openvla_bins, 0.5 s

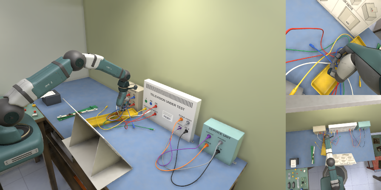R -108 94 1238, 37 65 66, -69 67 -28, 0, tips 18 38 106, 19 51 108, 7 45 63. Base. Camera 720, 5 -90 -43

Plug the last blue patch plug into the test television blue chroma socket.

103 144 138 124 119 128 0 128 128 128 128 128 128 128 128 128 128 128 128
